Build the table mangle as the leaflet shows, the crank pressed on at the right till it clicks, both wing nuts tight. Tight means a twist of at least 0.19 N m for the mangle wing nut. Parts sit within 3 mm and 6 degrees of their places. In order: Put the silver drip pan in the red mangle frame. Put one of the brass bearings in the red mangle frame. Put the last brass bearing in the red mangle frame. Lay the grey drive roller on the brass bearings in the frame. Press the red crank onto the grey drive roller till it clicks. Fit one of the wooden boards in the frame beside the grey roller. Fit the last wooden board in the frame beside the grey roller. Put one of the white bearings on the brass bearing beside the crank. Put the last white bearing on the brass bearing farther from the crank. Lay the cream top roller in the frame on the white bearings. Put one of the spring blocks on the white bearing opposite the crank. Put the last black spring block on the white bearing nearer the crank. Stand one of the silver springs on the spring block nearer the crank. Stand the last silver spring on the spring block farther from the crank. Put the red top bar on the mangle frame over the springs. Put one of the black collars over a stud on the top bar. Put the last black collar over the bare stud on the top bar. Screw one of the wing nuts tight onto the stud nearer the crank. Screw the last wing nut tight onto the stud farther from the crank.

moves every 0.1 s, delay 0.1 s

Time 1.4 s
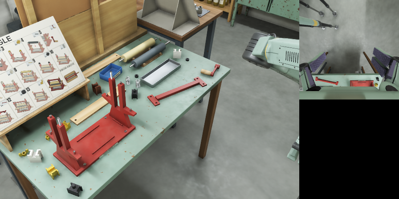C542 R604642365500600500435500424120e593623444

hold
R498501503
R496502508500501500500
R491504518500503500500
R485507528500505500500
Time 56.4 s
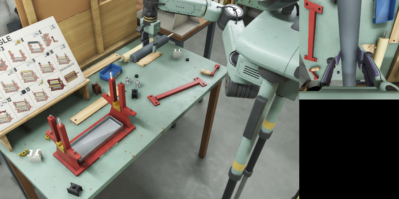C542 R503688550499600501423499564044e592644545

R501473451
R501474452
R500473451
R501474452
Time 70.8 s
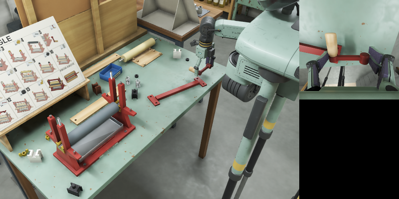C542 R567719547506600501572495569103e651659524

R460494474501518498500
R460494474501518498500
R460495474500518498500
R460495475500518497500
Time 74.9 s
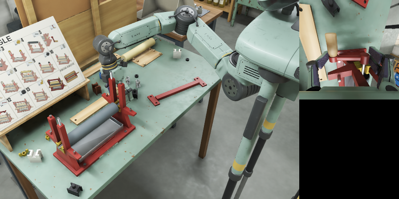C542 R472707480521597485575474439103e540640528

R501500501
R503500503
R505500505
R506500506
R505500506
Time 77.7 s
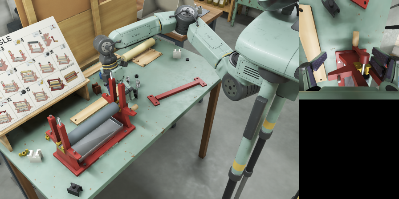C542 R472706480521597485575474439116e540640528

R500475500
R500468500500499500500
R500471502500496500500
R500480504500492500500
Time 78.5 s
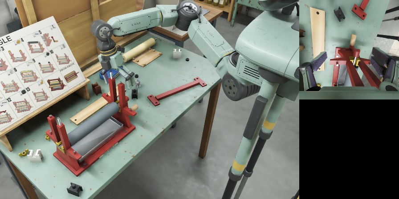C542 R472691484522597490588476459116e541636527

R500500510500482502500
R500500511500482502500
R500500510500481502500
R500500510500481502460
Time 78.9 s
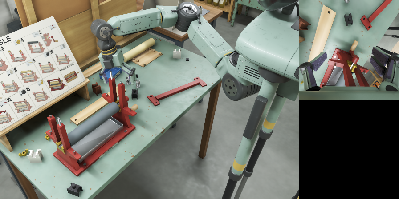C542 R472691488521598495596478485116e541637528

R501500510500481502460
R501501511500482501460
R500501510500482501460
R499500510500481502463
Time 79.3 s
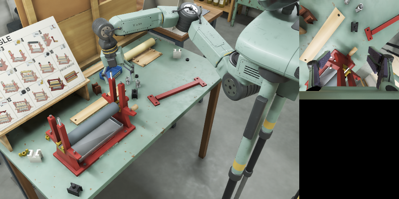C542 R472692493520598501597480512092e542638529

R500499510500481502500
R501499511500481502500
R500500511500482502500
R500501510500482501500
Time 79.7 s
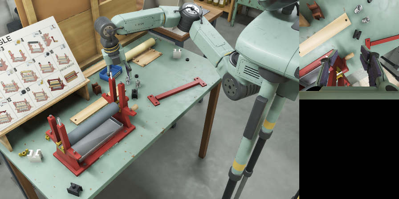C542 R472691497516599505591483539064e545639531

R500500510500481501500
R500500510500481502500
R500500510500482502500
R500501510500482502500
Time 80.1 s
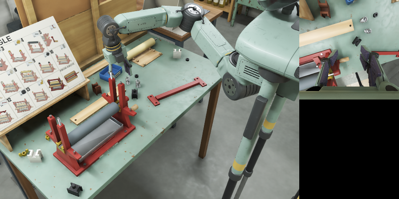C542 R472692501512599509577485562064e547640532

R499502508499481501500
R497504506499481501500
R494506502499481501500
R492509499499481500500e497512502
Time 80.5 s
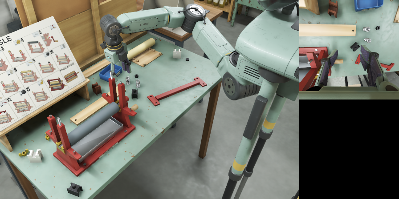C542 R471693504507599510557487581064e548642534

R491511497499482500500
R491512497498482500500
R491512497498482500500
R491512497498481500500
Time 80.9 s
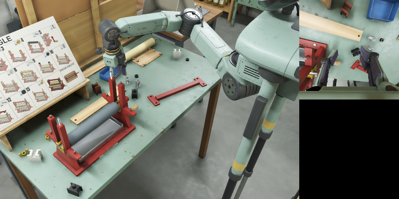C542 R467698503505599509532489594064e546647534

R490512496498481500500
R490512496498481500500
R490512496499481500500
R491512497499482500500
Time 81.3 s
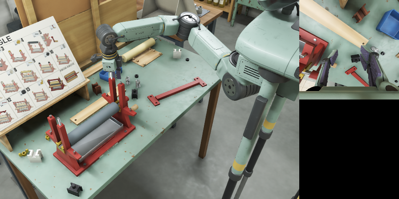C542 R463703501503600508505492600064e543651533

R491513496498482500500
R491513496498481500500
R491512496498481500500
R490511497498481500500
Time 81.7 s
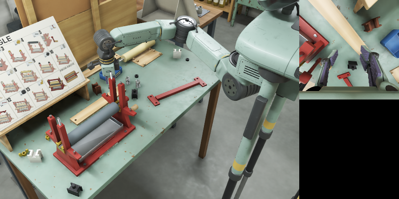C542 R459709499501600506477495597064e540654532

R490512497498481500500
R491512496499482500500
R491512496499482500500
R490512497498481500500
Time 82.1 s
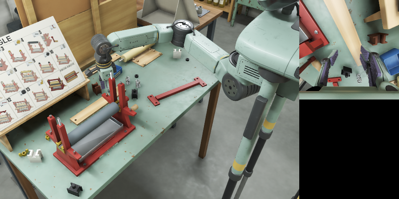C542 R455714498501600504451497587064e537658531

R491512496498481500500
R491512496498482500500
R492511496499484500500
R493509498499486500500
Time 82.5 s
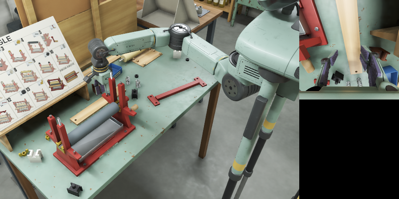C542 R451719496500600501430499571064e534661529

R495506498499490500500
R497504499499494500500
hold
hold
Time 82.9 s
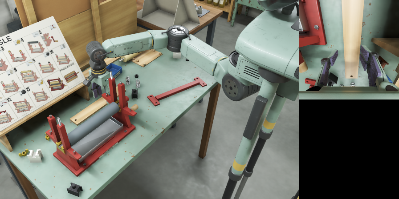C542 R450721496501600500423501564064e533663528

hold
R498502501
R497504502500499501500
R496507502
R496508503
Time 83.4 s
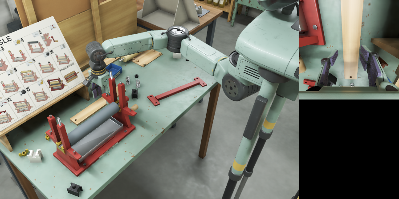C542 R449722496500600500422500563064e533664528

R497507502
R498504501
R499504500
R500507500
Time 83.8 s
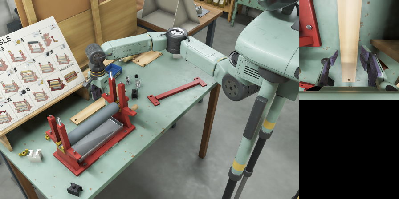C542 R447724497500600500422500563064e532665528

R500507500
R500505500
R500502500
hold
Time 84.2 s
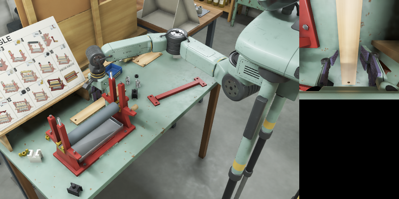C542 R447727497500600500422500563064e533666528

R500500500501500500460
R500500500501500500460
R500500500500500500460
R500500500500500500460
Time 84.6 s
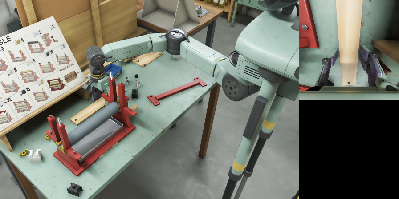C542 R447727497500600501422499563055e532666528

R500500500500500500460
R500500500500500500490
R500500500500500500490
R500500500500500500490
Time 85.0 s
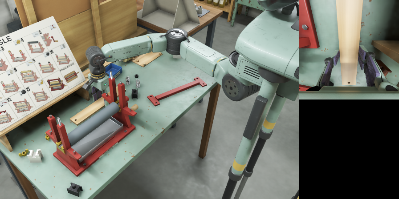C542 R447727497500600501422499563052e532666528

hold
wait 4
R501496500
R501490499
R502479498
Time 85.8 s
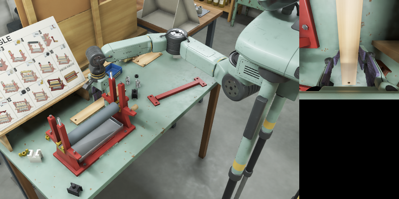C542 R448726497500600501422499563051e533665528

R504470497
R505462496
R505457496
R505454495e502480498
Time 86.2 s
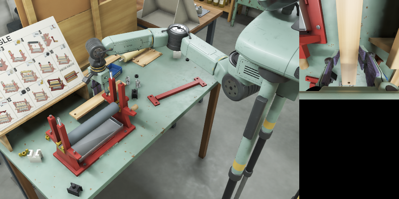C542 R449712495499600501422499563051e534657528

R505455495e501482497
R505456495
R505456496
R505456496
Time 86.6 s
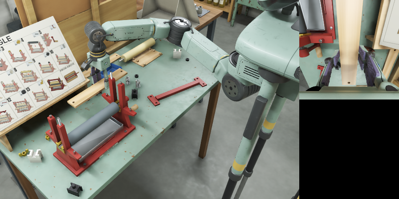C542 R452693493499600501422499563051e534648526

R506455495
R506456495
R505454495
R505456495
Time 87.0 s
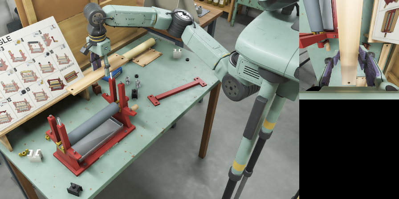C542 R454674492499600501422499563051e534638523

R506457494
R510462489
R514470482
R519480471
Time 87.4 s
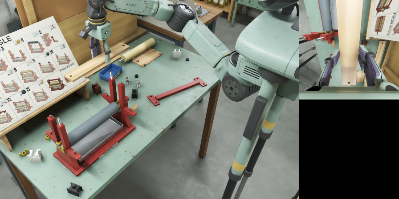C542 R458657488499600501422499563051e535630519

R523490464
R527497457
R528500456
R528502455
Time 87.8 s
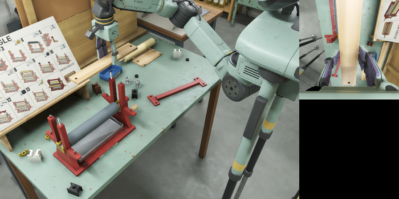C542 R468653472499600501422499563051e537627519

R528504455
R526512459
R524521463
R521533468e493511502
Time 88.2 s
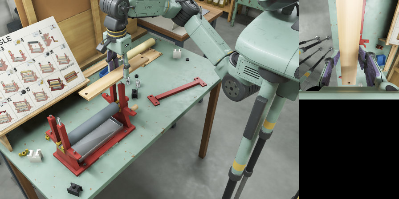C542 R480657454499600501422499563051e536626517

R518539473
R516543476
R515541478
R512536483
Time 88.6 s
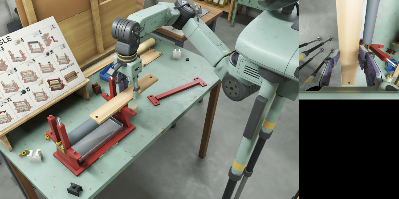C542 R488673443500600501423499563051e533631518

R509533488
R504528494
R502524498
R500513500
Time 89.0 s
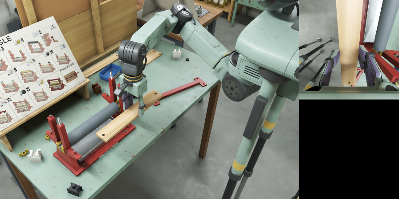C542 R491687439500600501422499563051e531635519

R500504500
hold
hold
R496500499
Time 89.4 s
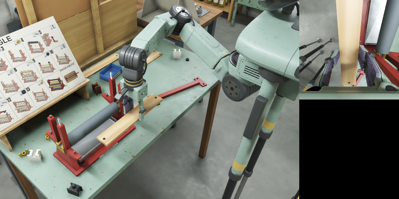C542 R491689439500600501422499563051e531636519

R491501498
R484502495
R476502493500501500500
R469503490
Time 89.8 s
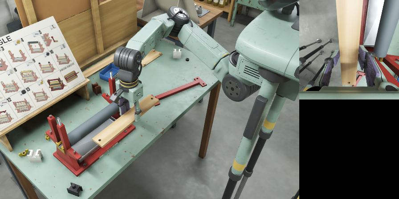C542 R484690437500600501423500564051e527637515

R465504489
R466504489
R468503490
R476502493
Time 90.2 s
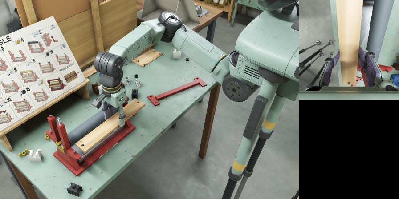C542 R470691432501600501423500564051e520638507

R483501495
R492501498
R497502499
R499503499
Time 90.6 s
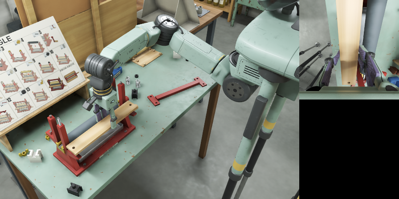C542 R466692431500600501423499564051e517639504

R500505499
R500506500
R501506500
R501506500
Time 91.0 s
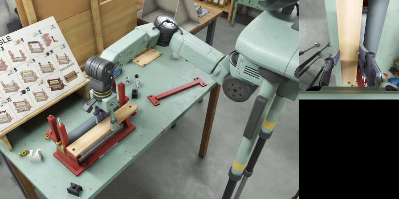C542 R466695431500600501423500564051e517640504

R500507500
R500506501
R500504500
R500502500
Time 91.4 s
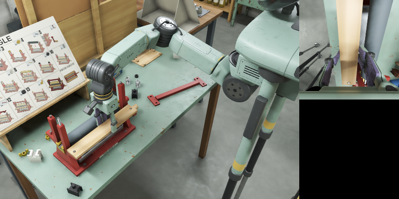C542 R466697431500600501423499564051e517641505

hold
hold
R500500500500500499510
hold
hold
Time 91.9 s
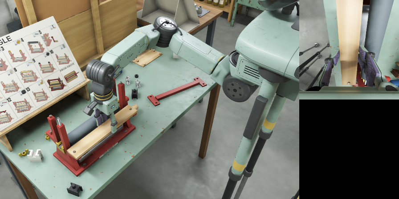C542 R466697431500600500423500564053e517641505

hold
hold
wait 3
R500495500
R500488500500500500504
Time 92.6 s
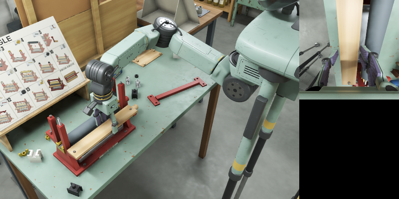C542 R466697431501600501423500564062e517641504

R500477500
R501471500
R501474500
R500482500
